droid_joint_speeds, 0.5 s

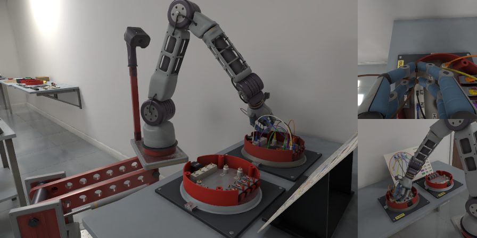R joints 49 14 127 59 43 -28, 725 -253 90, 56 24 -79, 38 -93 -1, 0, tips 18 -9 144, 18 6 145, -18 7 145, -18 -8 145. Torso joints 285. Base. Camera 23 -1037 414, 34 90 -27, 93 -36 -2

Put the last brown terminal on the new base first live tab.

[-0.04, -0.14, -0.11, -0.31, 0.10, 0.40, 1.00, 0.000, -0.010, 0.013, 0.000, 0.010, 0.021, 0.000, 0.009, 0.021, 0.000, -0.011, 0.023, 0.000, 0.000, 0.000, 0.000]
